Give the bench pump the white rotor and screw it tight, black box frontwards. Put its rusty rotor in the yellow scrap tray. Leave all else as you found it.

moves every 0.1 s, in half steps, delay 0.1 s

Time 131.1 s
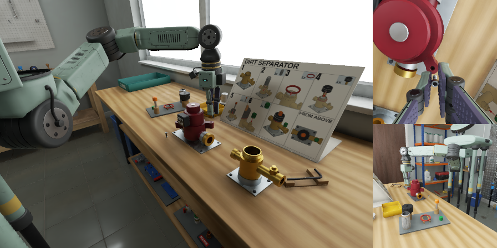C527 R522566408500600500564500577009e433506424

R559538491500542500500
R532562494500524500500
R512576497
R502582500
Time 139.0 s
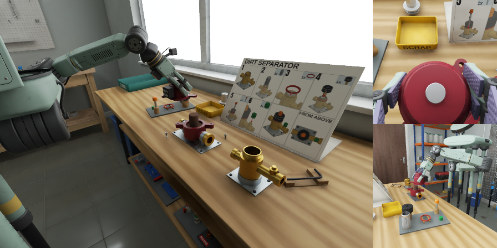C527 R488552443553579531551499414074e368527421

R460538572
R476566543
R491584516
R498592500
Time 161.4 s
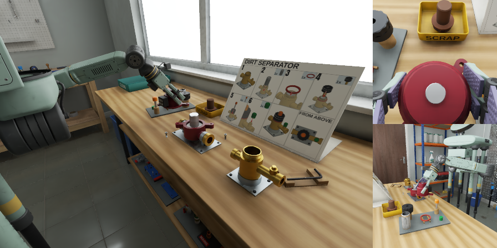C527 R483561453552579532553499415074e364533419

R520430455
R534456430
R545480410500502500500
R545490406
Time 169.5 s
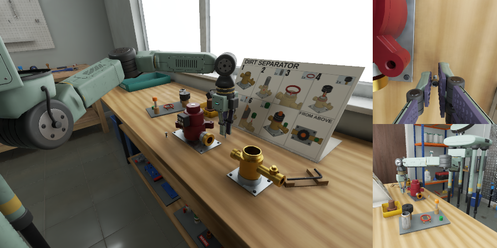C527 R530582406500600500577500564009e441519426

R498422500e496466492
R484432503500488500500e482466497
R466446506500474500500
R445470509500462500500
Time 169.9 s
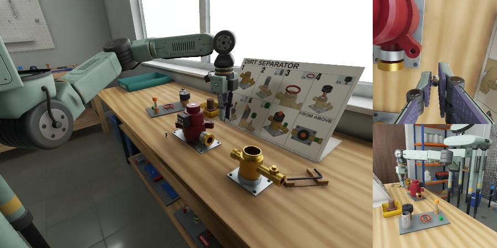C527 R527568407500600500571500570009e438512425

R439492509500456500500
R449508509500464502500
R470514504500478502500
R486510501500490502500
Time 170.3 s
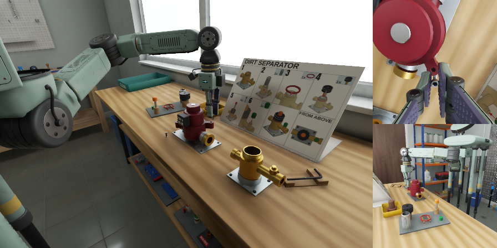C527 R517568408500600500552500585009e428510426

R496504500500496500500
hold
R500500500
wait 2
R500506502
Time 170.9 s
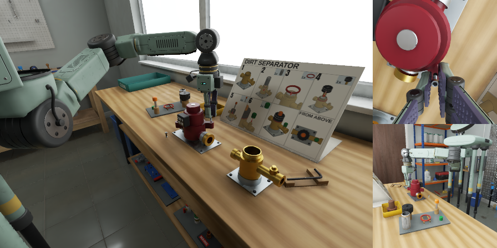C527 R516568408500600500550500586009e427510427

R500514502
R500518500
R500518500
R500516500
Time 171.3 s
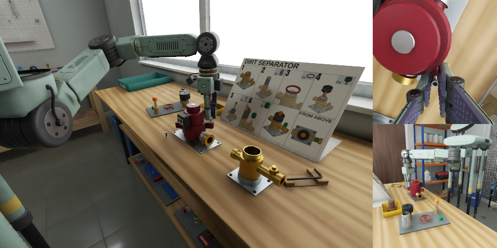C527 R516572408500600500551500586009e427511427

R500514500
hold
hold
R502502502500550500500
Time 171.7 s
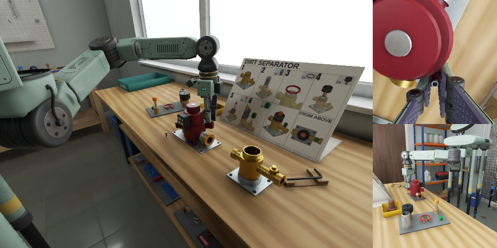C527 R516573408500600500551500586009e427512427

R504502504500600500500
R506502504500624500500
R506502502500626500500e510534507
R508502500500626500500
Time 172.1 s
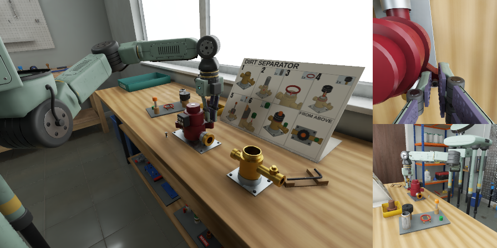C527 R517573409500600500597500526009e429517429

R508502500500626500500
R506502498500628500500
R506502496500628500500
R504502496500626500500
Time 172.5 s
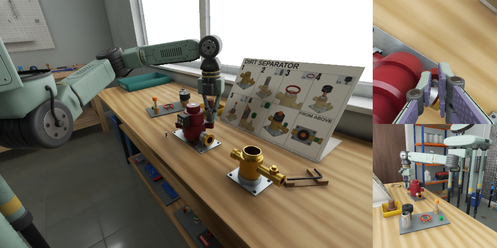C527 R518573409500600500581500441009e431522429

R504500494500626500500
R502500494500626500500e508524502
R500500494500626500500
R500500494500628500500
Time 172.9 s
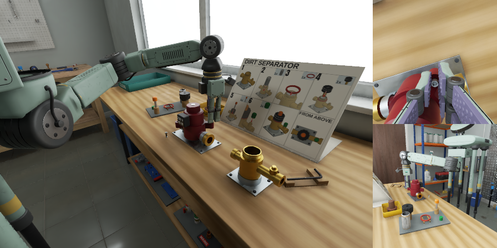C527 R519573408500600500505500400009e432526430

R498500494500628500500
R496500494498624500500e494488500
R496500496498626500500
R494500496500626500500
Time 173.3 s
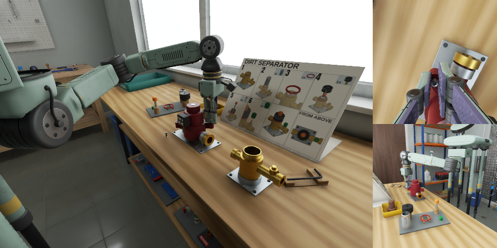C527 R519573406500600500425500433009e432526430

R494500498500626500500
R494500500500624500500e494500502
R494500500500616500500e492484500
R496500502500576500500
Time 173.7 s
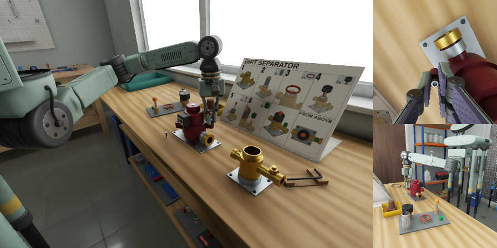C527 R517573406500600500401500514009e431526430

R498500500500534500506
hold
R500500500
hold
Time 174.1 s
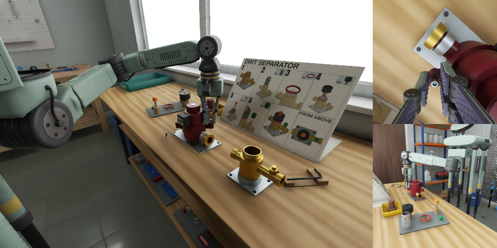C527 R517573406500600500404500529015e431526430

R500500500500492500500
R502500500500450500500
R506500500500404500500
R508500500500378500500
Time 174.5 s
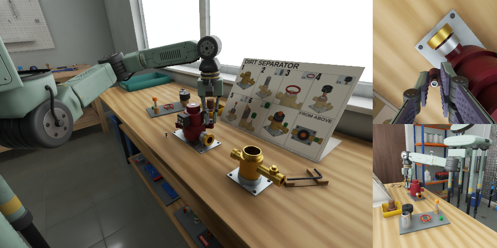C527 R517573406500600500400500495015e431524430

R508500500500376500500
R506500502500374500500
R504500504500372500500
R504500506500374500500
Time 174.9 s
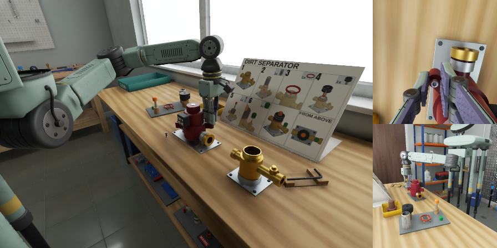C527 R519573407500600500440500420015e431519428

R502500508500374500500
R502500508500376500500
R500500506500376500500
R498498506500374500500
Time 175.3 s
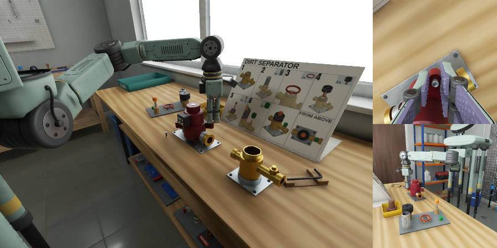C527 R519573408500600500525500403015e431513427

R496500506500372500500
R496500506500374500500e492486498
R494500504500374500500e494500502
R494500502500376500500
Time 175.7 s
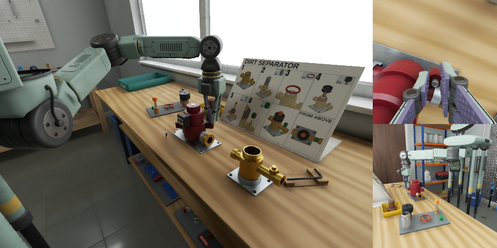C527 R518573409500600500591500459015e429510426

R494500502500374500500e492504504
R494498500500374500500e494506504
R494502498500376500500
R494500496500374500500
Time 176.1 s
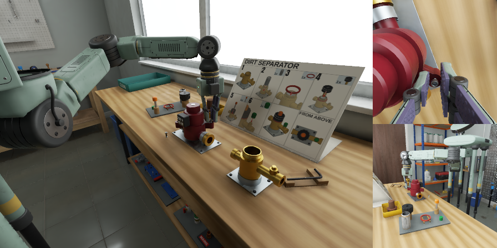C527 R517573409500600500589500546015e428509426

R494498496500382500493
R496500498500424500500
R500500500500470500500
hold
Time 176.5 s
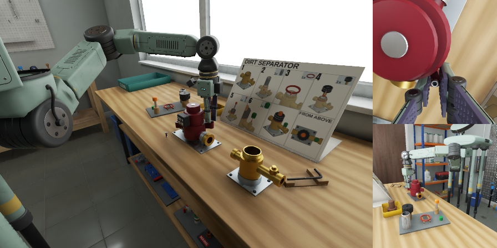C527 R516573408500600500551500586010e427504424

R500500500
hold
R500500500500508500497
R502500502500550500500
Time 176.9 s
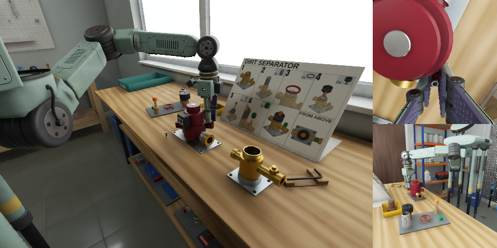C527 R516573408500600500552500585009e427504424

R504500504500596500500
R506500504500622500500
R506500502500624500500e507540512
R506500500500624500500
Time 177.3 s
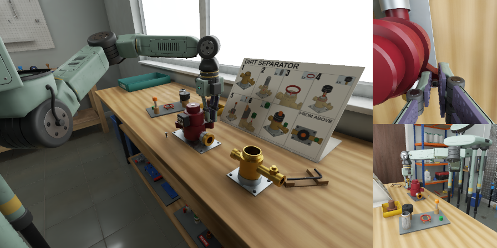C527 R517573409500600500597500525009e428510427

R506500500500624500500
R506500498500628500500
R506500496500624500500
R506500496500626500500
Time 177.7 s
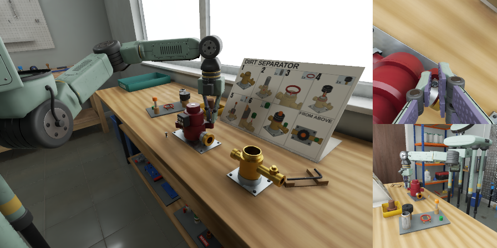C527 R518573409500600500580501441009e430516428

R504500494500624500500
R502500494498626500500
R500500494498624500500
R500500494500626500500
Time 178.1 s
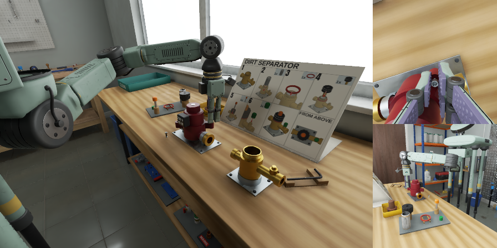C527 R519573408500600500504500400009e432521429

R498500494500626500500
R496500494498626500500
R496500496498624500500e502526504
R494500496500626500500
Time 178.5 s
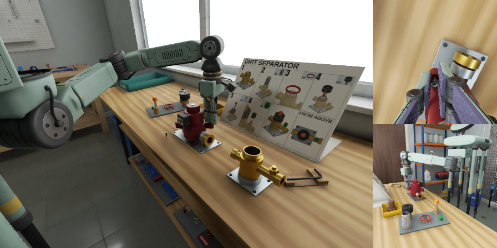C527 R519573406500600500425500434009e432525429

R494500498500624500500
R492498500500626500500e490492501
R494498500500618500500e492484500
R496498502500576500500
